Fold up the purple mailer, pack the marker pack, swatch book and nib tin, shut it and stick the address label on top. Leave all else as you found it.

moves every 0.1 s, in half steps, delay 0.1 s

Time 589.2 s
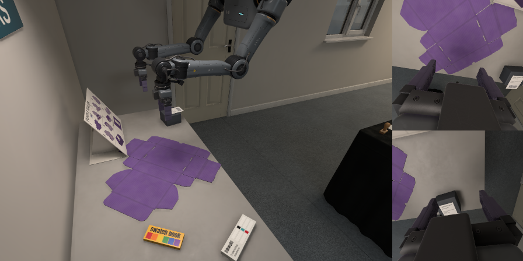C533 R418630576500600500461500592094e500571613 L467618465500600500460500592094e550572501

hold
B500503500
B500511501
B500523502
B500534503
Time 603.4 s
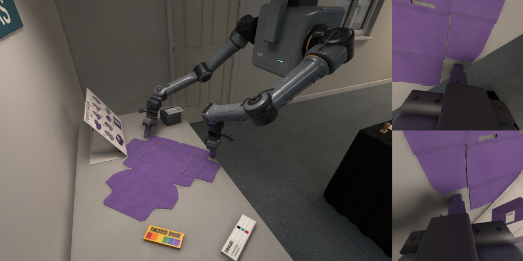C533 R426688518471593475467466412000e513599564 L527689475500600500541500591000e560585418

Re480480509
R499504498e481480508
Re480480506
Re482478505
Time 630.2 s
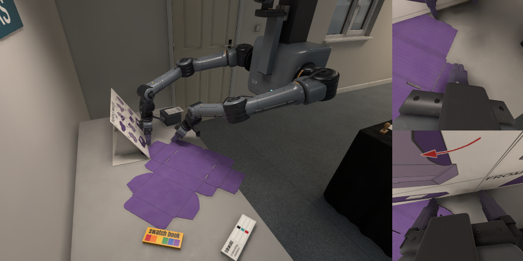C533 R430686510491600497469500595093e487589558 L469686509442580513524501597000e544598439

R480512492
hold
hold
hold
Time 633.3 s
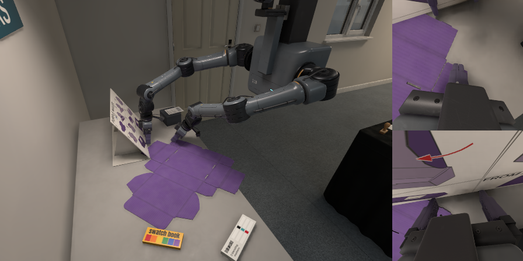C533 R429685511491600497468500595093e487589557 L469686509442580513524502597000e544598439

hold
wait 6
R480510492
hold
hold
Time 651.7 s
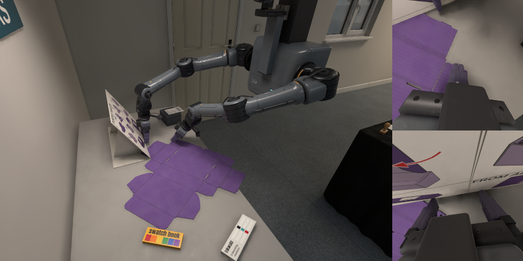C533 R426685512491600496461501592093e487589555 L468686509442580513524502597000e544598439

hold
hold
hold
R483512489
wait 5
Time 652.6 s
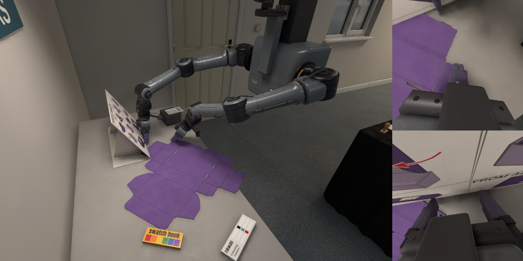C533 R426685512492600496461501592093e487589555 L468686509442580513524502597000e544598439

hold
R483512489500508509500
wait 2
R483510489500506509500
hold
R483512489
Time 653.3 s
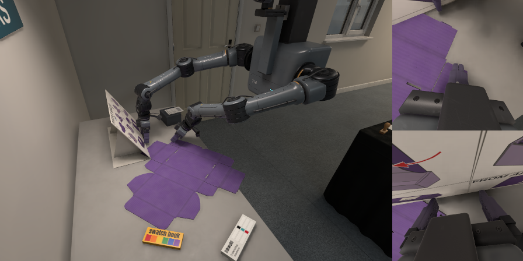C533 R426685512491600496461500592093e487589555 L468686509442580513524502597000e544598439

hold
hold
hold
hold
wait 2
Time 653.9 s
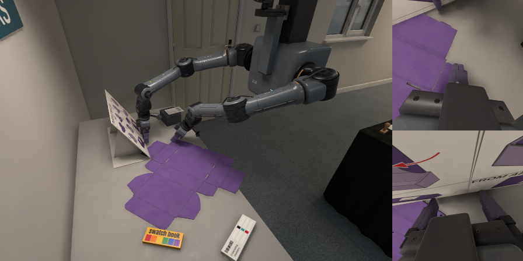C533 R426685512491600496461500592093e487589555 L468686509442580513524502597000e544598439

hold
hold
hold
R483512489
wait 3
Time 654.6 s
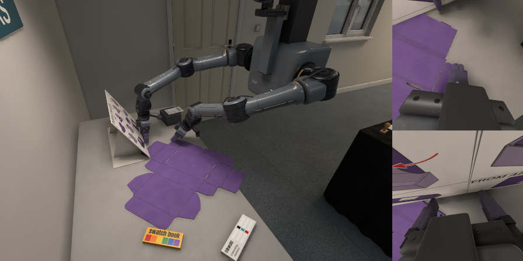C533 R425685513491600496461500592093e487589554 L468686509442580513524502597000e544598439

hold
hold
hold
hold
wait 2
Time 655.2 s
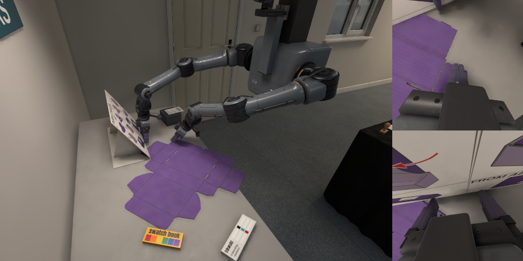C533 R425685512491600496461500592093e487589554 L468686509442580513524502597000e544598439

hold
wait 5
R483512489
hold
hold
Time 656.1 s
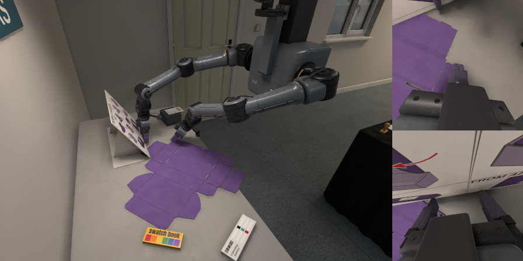C533 R425685512491600496460501592093e487589554 L468686509442580513524502597000e544598439

R484512486
hold
hold
hold
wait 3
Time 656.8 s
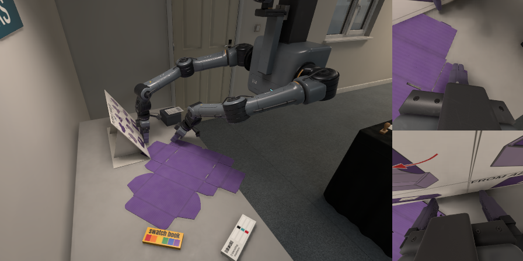C533 R425685512491600496460501592093e487589554 L468686509442580513524502597000e544598439

hold
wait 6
R483512489
hold
hold
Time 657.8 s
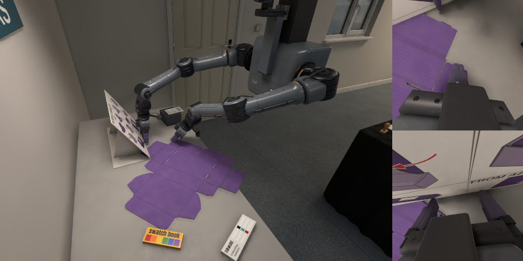C533 R425685512491600496460501592093e487589554 L468686509442580513524502597000e544598439

hold
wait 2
R484512486502508508500
hold
R484512486500508509500
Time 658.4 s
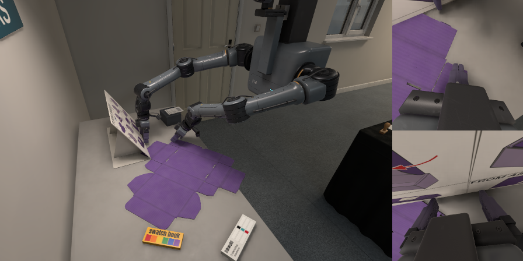C533 R425685512492600496460500592093e487589553 L468686509442580513524502597000e544598439

hold
hold
hold
R491514491
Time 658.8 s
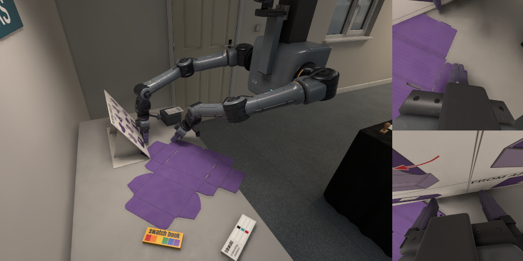C533 R425685512492600496460500592093e487589553 L468686509442580513524502597000e544598439

R500512496
R511510503501504506500
R521508505502500504500
R530508489
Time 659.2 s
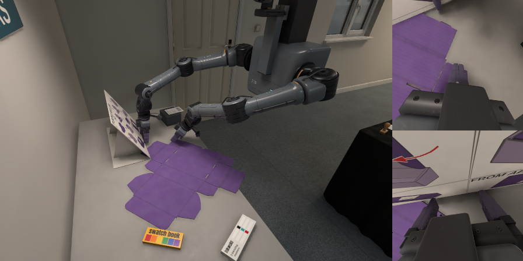C533 R425685512489599496459500591093e487589557 L468686509442580514525501597000e544598439

R533506469501502502500
R535506450
R536506445
R536506445
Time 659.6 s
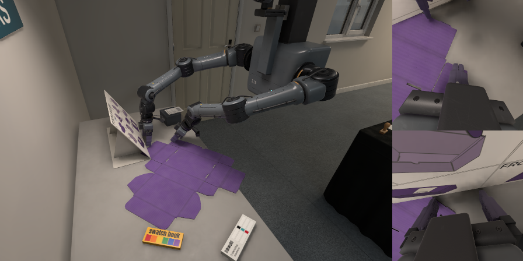C533 R430685506488599496460499592093e488590557 L468686509442581514525501597000e544598439

R534508448e500498466
R529508460
R521504471
R511506483
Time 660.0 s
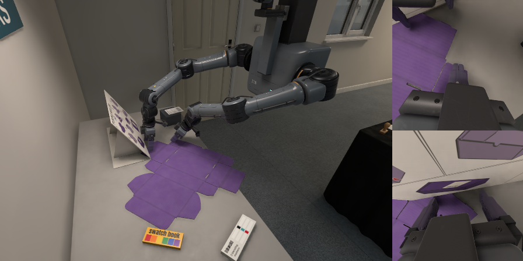C533 R435685494488599496460499592093e488590550 L468686509442581514525501597000e544598439

R500506491
R497506495
R497506495500504500500
R495506498500510500500
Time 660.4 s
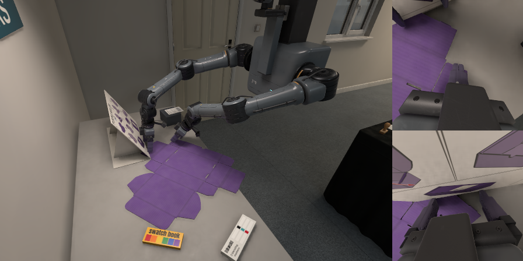C533 R434685492489599496459499591093e488590546 L468686509442581514525501597000e544598439

R491508500499514503500
R489508506500514504500
R487510509500516504500
R487510509503518505500
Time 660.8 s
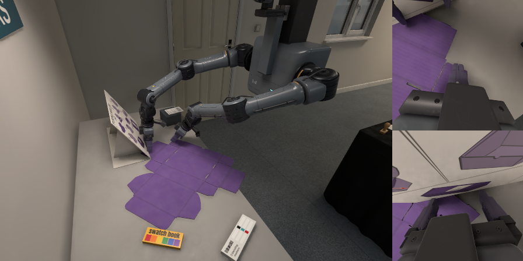C533 R434685494490599496464501593093e488590546 L468686509442580513524502597000e544598439

R486510512503520505500
hold
hold
hold
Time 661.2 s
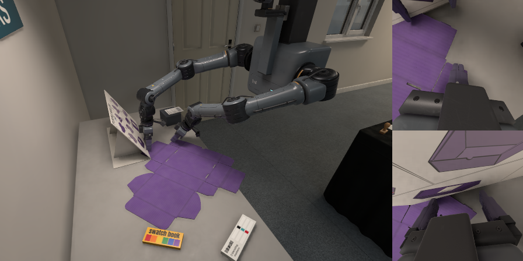C533 R433685496491600496469501595093e488590547 L468686509442580513524502597000e544598439

R495510498
R503510501
R511510503
R517510502
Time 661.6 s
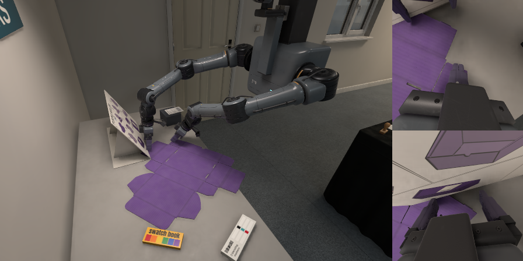C533 R434685497490599496470500595093e488590549 L468686509442580513525501597000e544598439

R527508486502510504500
R537508467501510502500
R545508452500510500500
R546508446502512499500
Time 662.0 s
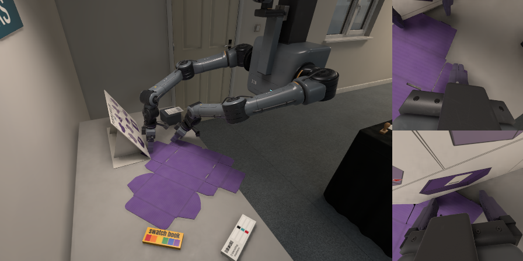C533 R438685492487599498476499597093e488591549 L468686509442581514525501597000e544598439

R548506445502512499500
R542506446500510500500
R513506457499506498500
R484506470499504498500
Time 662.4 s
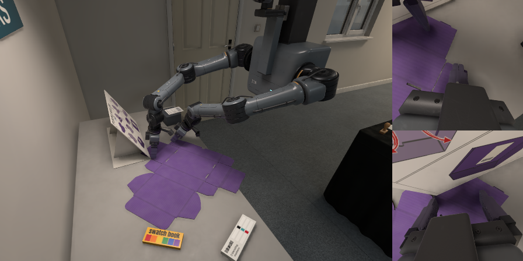C533 R444686481487599499483499599093e490593541 L468686509442581514525501597000e544598439

R479504491
R489504508
R496506514500502500500
R503506510500504500500
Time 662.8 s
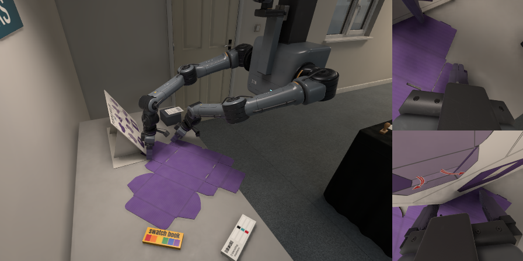C533 R439686479487599499485499599093e492593533 L468686509442581514525501597000e544598439

R501506511500508500500
R494506519500514500500
R489506526502520499500
R486504530502522499500
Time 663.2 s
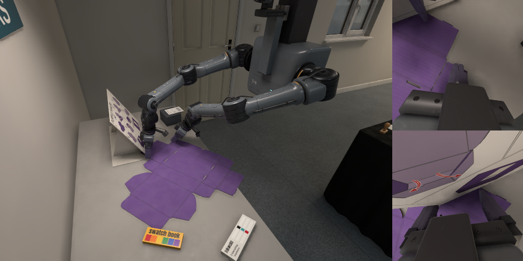C533 R437686481487599499492500600093e492593533 L469686509442581514525501597000e544598439

R486504533501524502500
R484504538501528502500
R485504540500528500500
R487504539500528500500
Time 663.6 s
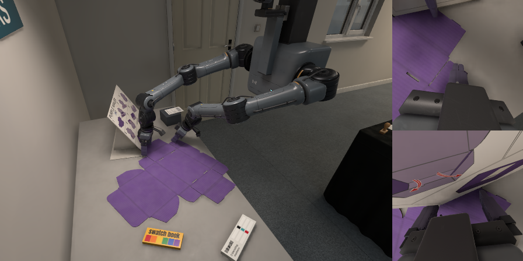C533 R434686486487599501507499600093e491594534 L469686509443581514525501597000e544598439

R488504538502526499500
R492504536502524499500
R494504532501520502500e493494513
R497504529501518502500
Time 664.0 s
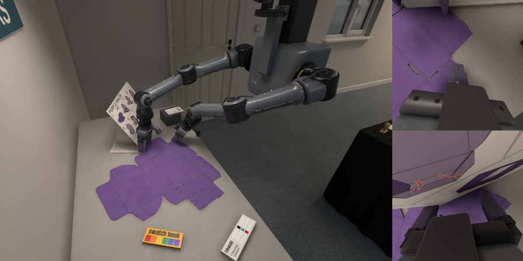C533 R430686493488599504526500597093e491594536 L469686509443581514525501597000e544598439

R501504522500514500500
R501504515
R504504512502506499500
hold
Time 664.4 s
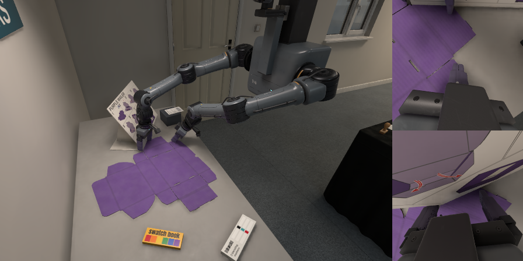C533 R429685496488599504532500595093e490593539 L469686509443581514525501597000e544598439

hold
R515506494500498500500
R528504485500496500500
R545502492501496497500
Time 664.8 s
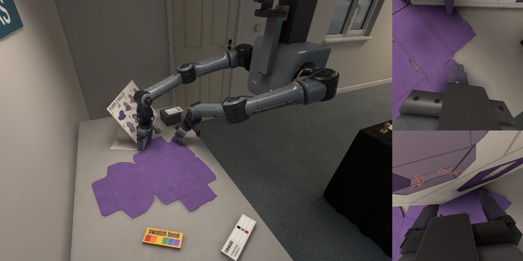C533 R430686495488599505532500595093e490593539 L469686509443581514525501597000e544598439

R553502515501494497500
R539504552501488497500
R518504581500482496500
R506504592499480494500
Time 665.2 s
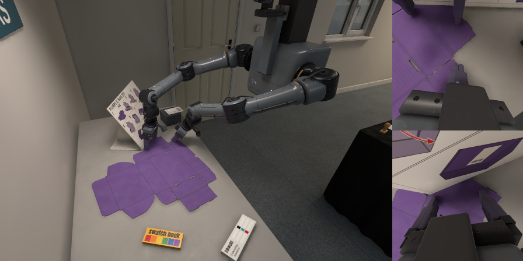C533 R437685502488599504525499597093e489594551 L469686509443581514525501597000e544598439

R507504594498480492500
R507504591499480494500
R506504588499482494500e509488568
R506506576500488496500e508486554
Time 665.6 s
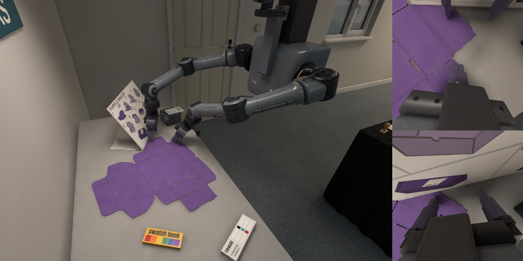C533 R437685522492600502509499600093e489592569 L469686509443581514525501597000e544598439

R504508559
R502514530
R499520507
R497516495499502498500
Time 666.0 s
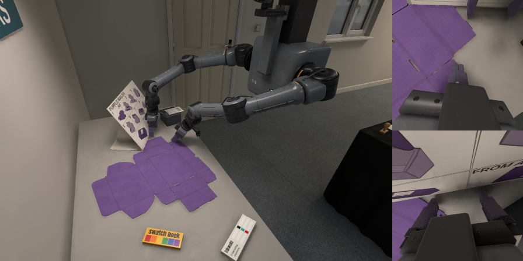C533 R436686532493600501506499600093e491591578 L469686509443581514525501597000e544598439

R494508494499504498500
R493504499500504500500
R490504503501506502500
R488504504502508504500
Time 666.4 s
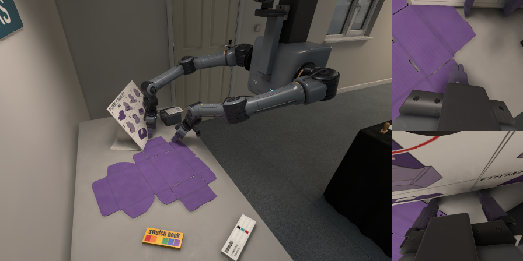C533 R434687531494600500506500600093e490592575 L469686509443581514525501597000e544598439

R487506505504510503500
R488508507504510503500
hold
hold
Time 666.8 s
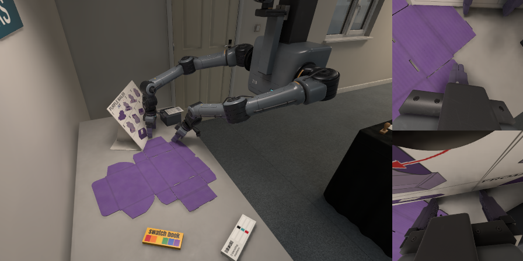C533 R434687530496600499507501600093e490591574 L469686509442581514525501597000e544598439

hold
hold
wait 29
R498508508
R508508507
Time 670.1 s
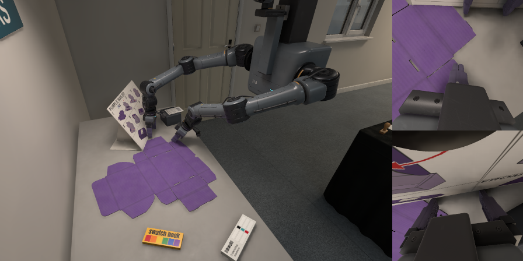C533 R434687530496600499506501600093e490591574 L469686509442581514525501597000e544598439

R516510505
R523508501
R521504500
hold
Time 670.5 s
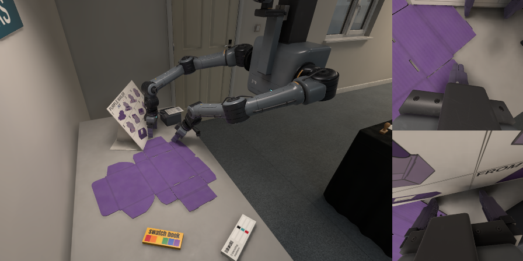C533 R435687531494600501510500600093e491592576 L469686509443581514525501597000e544598439

hold
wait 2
R510506502
R513508502
R516508501
